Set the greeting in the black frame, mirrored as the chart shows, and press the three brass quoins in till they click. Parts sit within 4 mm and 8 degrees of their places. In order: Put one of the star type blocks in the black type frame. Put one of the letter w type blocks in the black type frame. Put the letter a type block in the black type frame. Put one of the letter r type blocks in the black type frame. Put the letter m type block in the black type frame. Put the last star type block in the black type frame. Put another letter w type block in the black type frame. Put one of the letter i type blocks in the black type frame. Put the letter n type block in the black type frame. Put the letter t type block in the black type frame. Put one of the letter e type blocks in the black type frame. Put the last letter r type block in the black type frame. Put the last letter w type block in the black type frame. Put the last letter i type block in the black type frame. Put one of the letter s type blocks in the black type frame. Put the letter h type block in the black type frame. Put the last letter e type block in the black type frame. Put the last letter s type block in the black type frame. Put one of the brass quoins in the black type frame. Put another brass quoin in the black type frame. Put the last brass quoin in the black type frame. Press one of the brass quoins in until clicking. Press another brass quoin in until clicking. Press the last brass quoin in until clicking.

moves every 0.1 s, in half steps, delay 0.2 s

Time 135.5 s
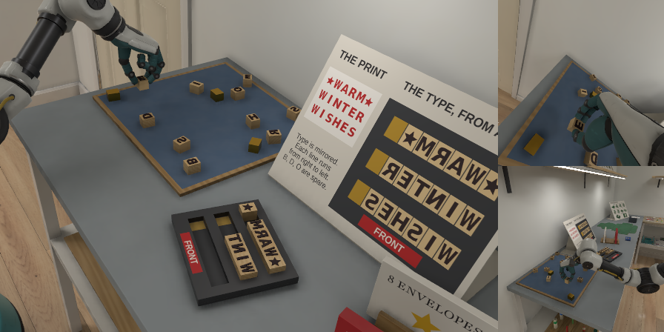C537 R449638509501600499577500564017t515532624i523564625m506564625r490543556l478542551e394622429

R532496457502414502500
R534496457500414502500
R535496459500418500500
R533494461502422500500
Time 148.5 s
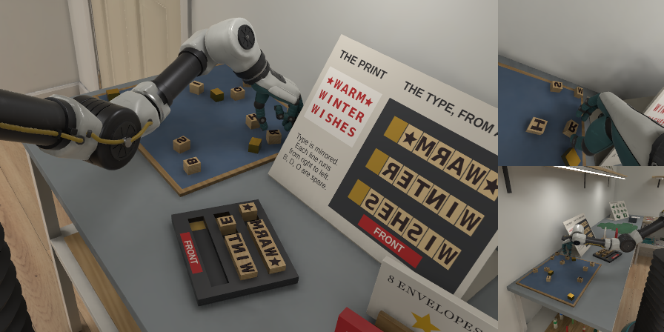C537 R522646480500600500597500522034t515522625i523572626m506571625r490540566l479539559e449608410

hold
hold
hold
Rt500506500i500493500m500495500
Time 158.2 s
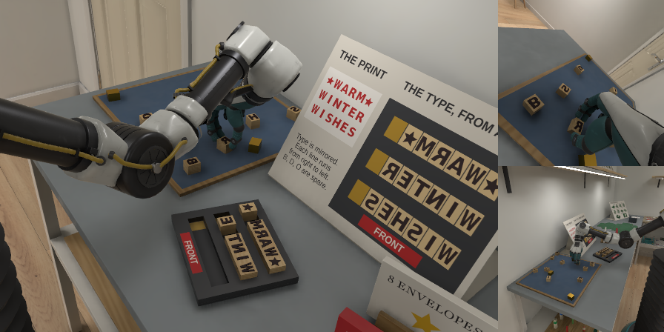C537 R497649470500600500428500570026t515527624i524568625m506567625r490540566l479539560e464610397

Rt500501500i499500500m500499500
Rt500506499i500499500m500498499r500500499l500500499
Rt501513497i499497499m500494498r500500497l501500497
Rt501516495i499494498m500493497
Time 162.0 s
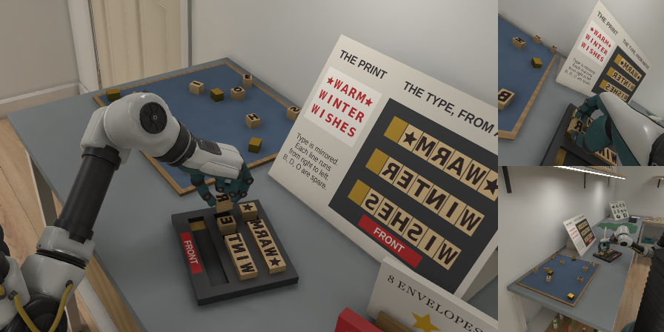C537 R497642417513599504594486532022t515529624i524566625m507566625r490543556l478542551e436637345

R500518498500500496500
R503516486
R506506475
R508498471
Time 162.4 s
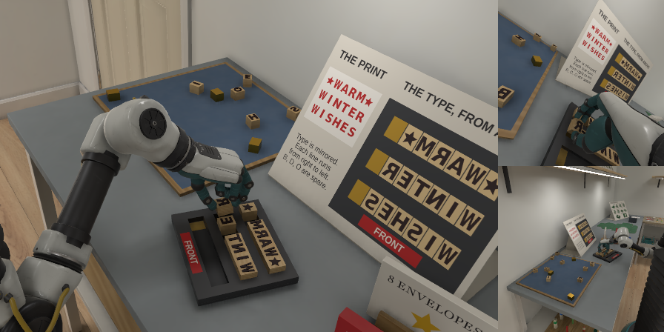C537 R497645416515599504593485532022t515529624i524566625m507566625r490543556l478542551e435637342

R508496475
R505496484
R501498490
hold
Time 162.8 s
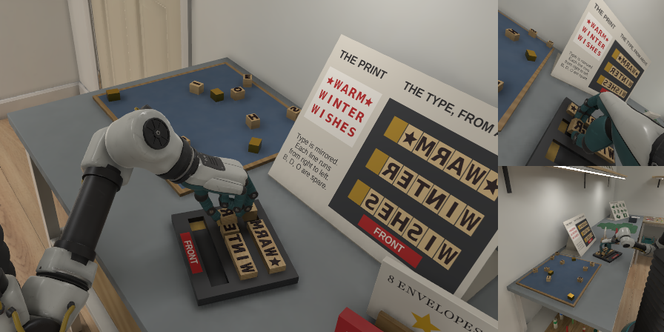C537 R499645410515599504593485532022t515529624i524566625m507566625r490543556l478542551e441634333

hold
R497498506
R495500510
R495504508t502514496m499492497
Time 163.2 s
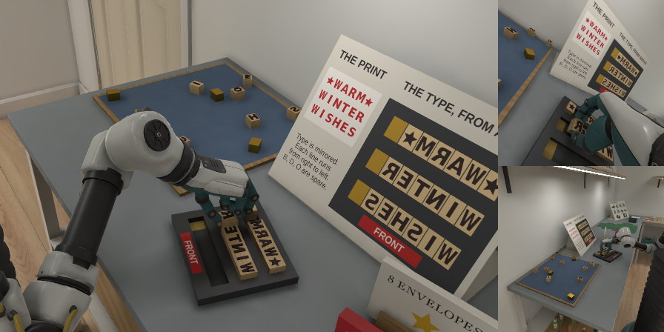C537 R499645410515599504593485532022t515529624i524566625m507566625r490543556l478542551e441633332

R496508504
R494508501
R492504499500500502500
R498502500495500514500
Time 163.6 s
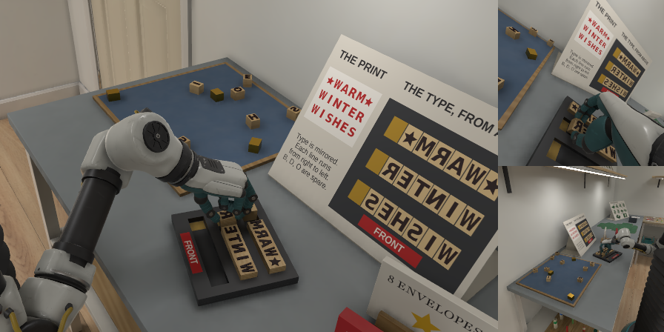C537 R499647411515599504593485532022t516529624i524566625m506566625r490543556l478542551e438635334

R506504501490500525500
R510508497492500521500
R507506491
R501502492500500502500
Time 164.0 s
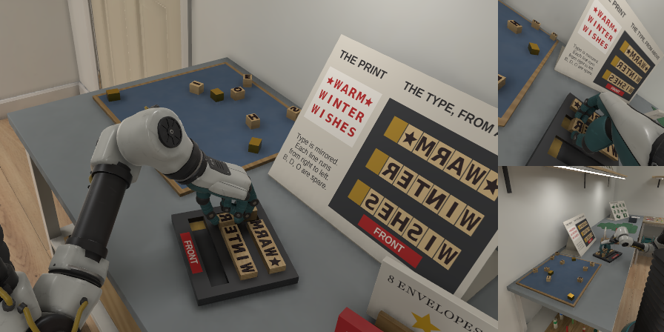C537 R499649411503600499594498533023t516529624i524566625m506566625r490543556l478542551e447632334

hold
hold
Rt501511498i499495499m499494499
Rt500504500i500498500m500498500
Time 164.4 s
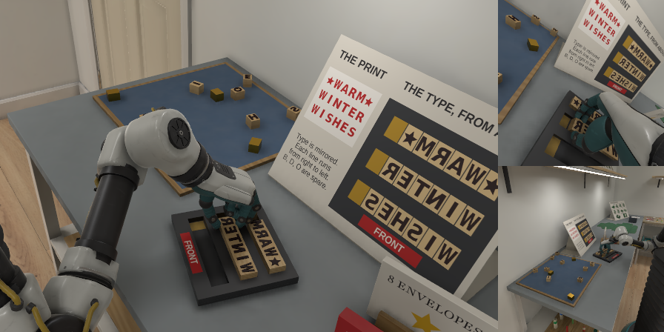C537 R500649410502600500594499533022t516528624i524566625m507565625r490543556l478542551e449630331

Rt500499500i500501500m500501500
Rt500497500i500503500m500503500
Rt500497499i500504499m500504499
Ri500503500m500504500
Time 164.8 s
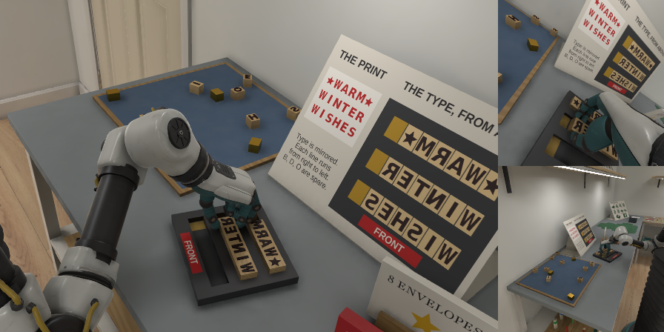C537 R500649410502600500594499533026t516526625i524567625m507566625r490543556l478542551e449630331

Ri500501500
Rt500499500m500504501
R500494502i500499500m500504501
R500480502m500505501
R500464502
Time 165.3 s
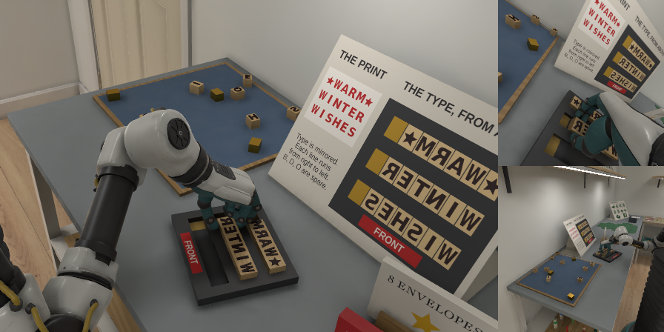C537 R499649409502600500594498533030t515524624i524570625m507567624r490543556l478542551e449630331

R498448500500500502500t500499500r500499502l500499501
R496444502i500501500m500499500r500498506l501497503
R496458502r500499504l501498505
Rr501498504
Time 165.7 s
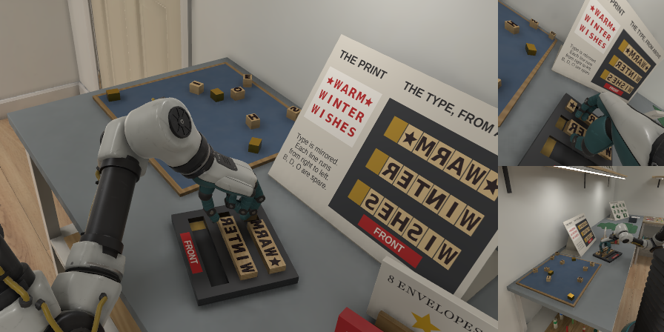C537 R500642409501600500594499533032t515524624i524569625m507572625r490542557l478541551e456626331

R498494502r500499505l500500502
Rl500500503
Rr500501503
Rr500500502l500500503
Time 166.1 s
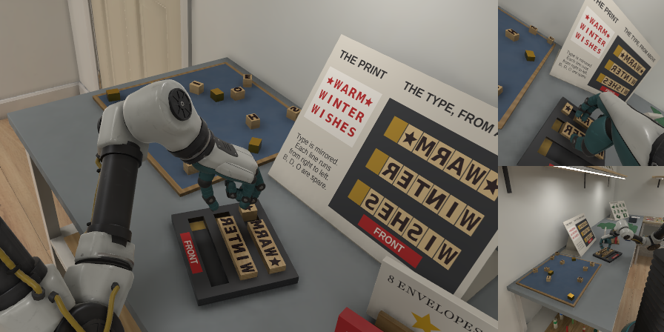C537 R500638410501600500594499533032t515523624i524570625m507571625r490540563l478539556e457626332

hold
Rr500500501 B501501503
Rl501500501 B505504513
B509510526
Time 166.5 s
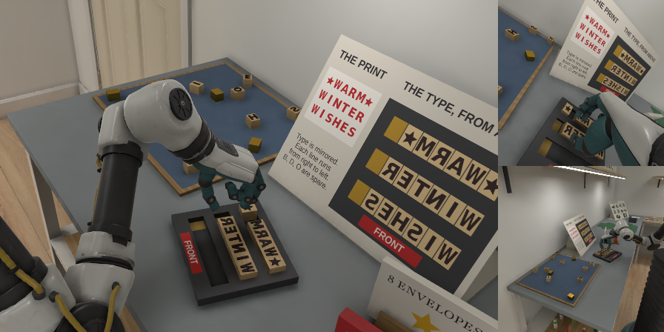C537 R500638410501600500594499533032t515523624i524570625m507571625r490540566l478539559e458626332

B514515540
B518520552
B522523562
B524526568
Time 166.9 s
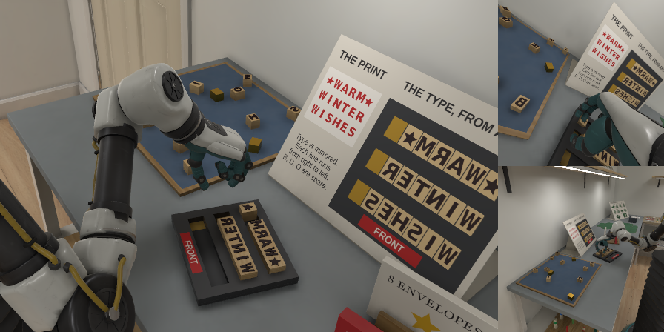C537 R491638431501600500590499543032t515523624i524570625m507571625r490540566l479539560e457626350

B525527573
B525528576
B524528575
B523527570
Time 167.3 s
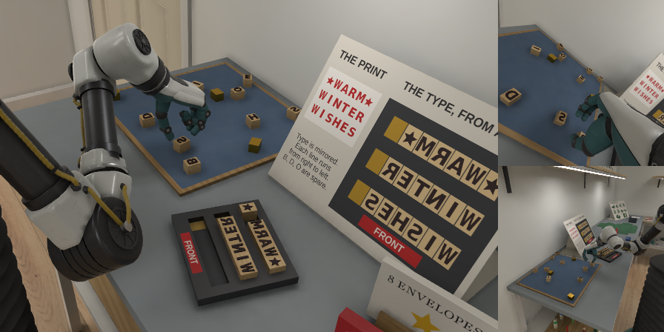C537 R468638470501600500579499562032t515523624i524570625m507571625r490540566l479539560e453626382

B522524563
B519520555
B515516543
R502496496500500502500 B510511530
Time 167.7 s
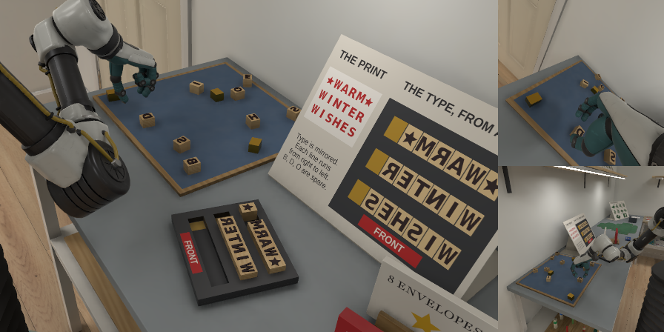C537 R440638499501600500565499576032t515523624i524570625m507571625r490540566l479539560e443626410

B505506516
R500496496
hold
hold
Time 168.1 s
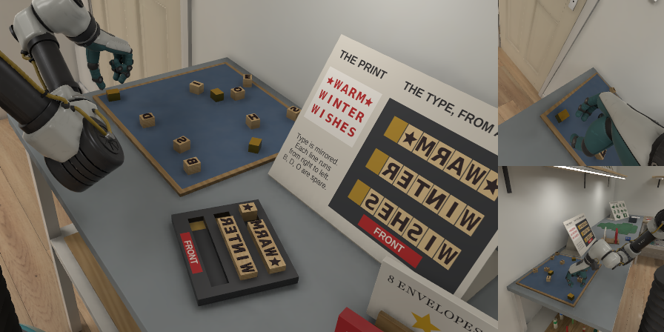C537 R431638507500600500561500579032t515523624i524570625m507571625r490540566l479539560e441624418

hold
hold
R519498510502518502500
R546498522504538504500
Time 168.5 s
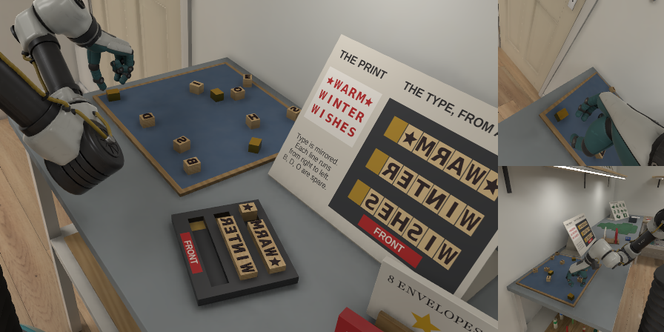C537 R432638506500600500561500579032t515523624i524570625m507571625r490540566l479539560e440625418

R577496531507552505500
R596496536511558507500
R607496535513560507500
R607496529515558507500
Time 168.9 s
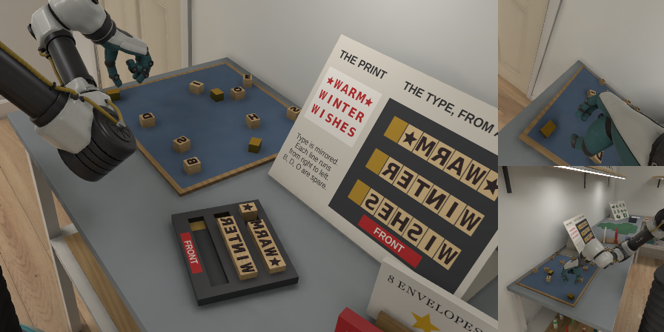C537 R446638512497600505584500555032t515523624i524570625m507571625r490540566l479539560e449617423

R608496521514556505500
R610496514516556503500
R611496506516554501500
R610496498516552499500
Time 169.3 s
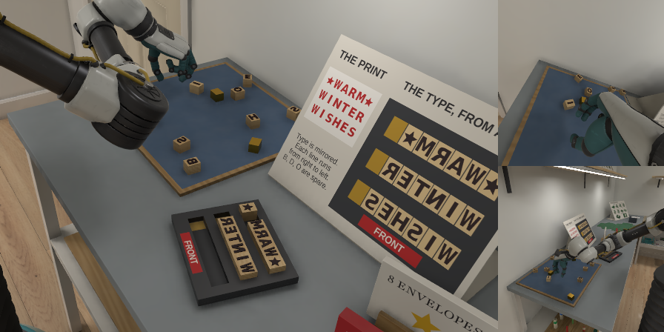C537 R469638518497599517599500517032t515523624i524570625m507571625r490540566l479539560e460604426

R612498490516552499500
R611498482518552496500
R606496475518550494500
R605496467516550495500
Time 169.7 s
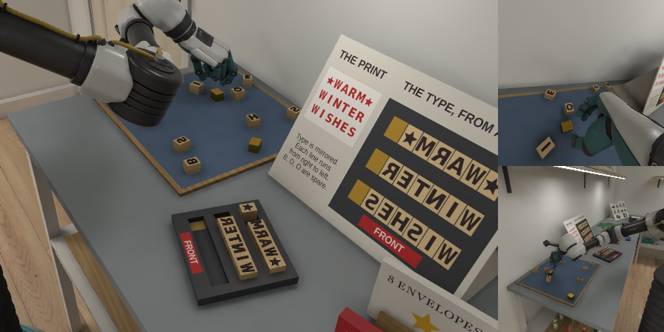C537 R493639517506596528598500479032t515523624i524570625m507571625r490540566l479539560e465595427

R603496459513548493500
R600498451513546491500
R595498443513544491500
R593496440513544491500
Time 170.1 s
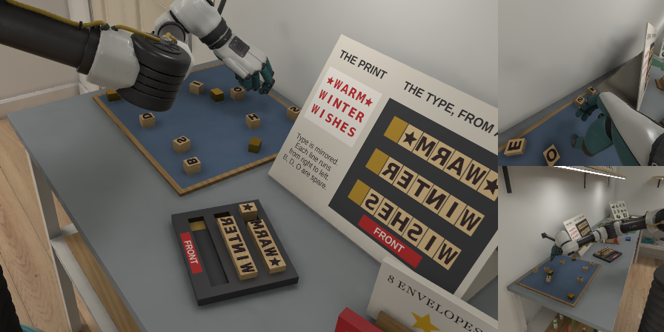C537 R516639509521592533585500447032t515523624i524570625m507571625r490540566l479539560e468589427

R591494434511542489500
R582496431509540489500
R569496438507534489500
R552496447505526492500
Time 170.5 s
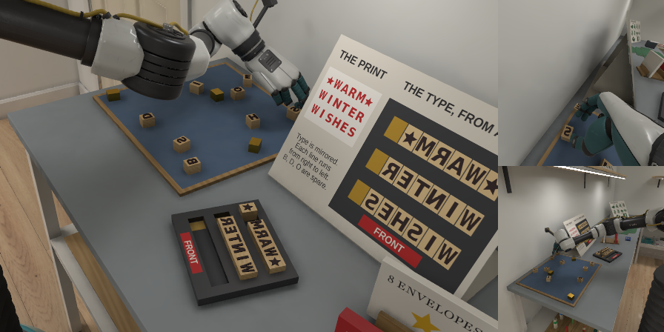C537 R536639496537587532565500424032t515523624i524570625m507571625r490540566l479539560e470584426

R529496465503514494500
R512494481502506496500
hold
hold
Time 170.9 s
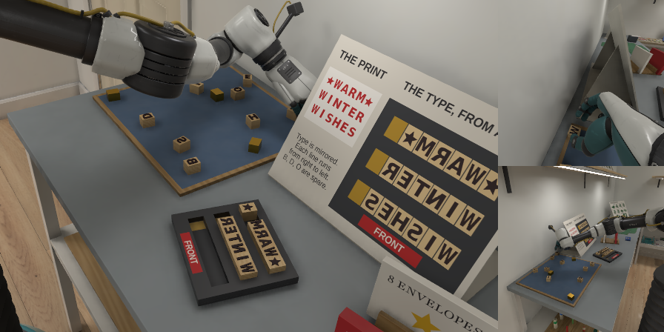C537 R545639489545585529555500417032t515523624i524570625m507571625r490540566l479539560e470584426

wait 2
R496494496
R495492494
R495492494
R495494494
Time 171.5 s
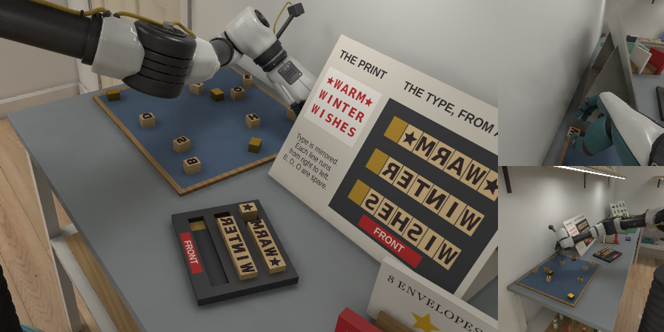C537 R545639489545585529555500416032t515523624i524570625m507571625r490540566l479539560e470583425

hold
hold
R504514500500502502500
R510536505
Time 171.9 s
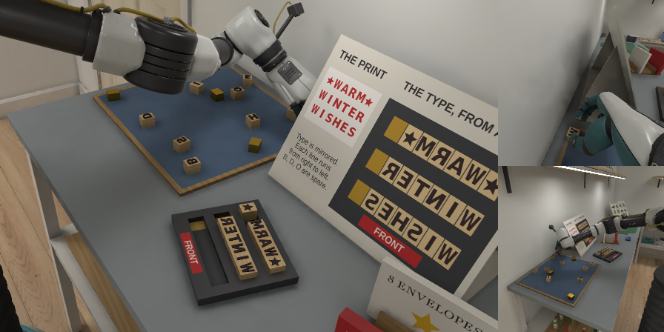C537 R544639489545585529555500416032t515523624i524570625m507571625r490540566l479539560e471582425

R503550506
R498540504
R496528498
R496518498
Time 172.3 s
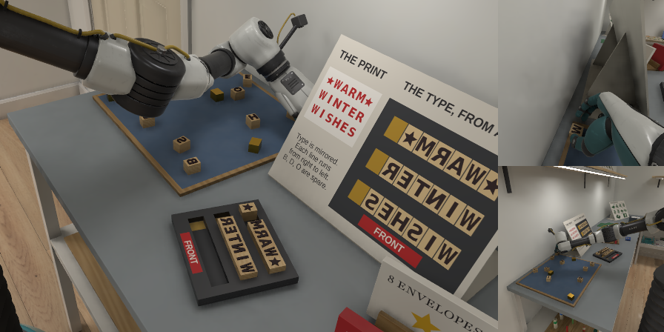C537 R546647490544585529554500416032t515523624i524570625m507571625r490540566l479539560e463596432

R496508496
hold
hold
hold
